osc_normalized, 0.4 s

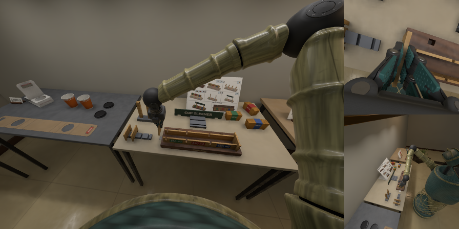R 603 123 958, 31 0 -95, -2 -100 0, 7. Base. Camera 134 8 1443, 75 7 -66, 9 -100 0

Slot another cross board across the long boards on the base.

[-0.031, -0.576, -0.003, 0.000, 0.000, 0.000, 0.99, 0.000, 0.000, 0.000]
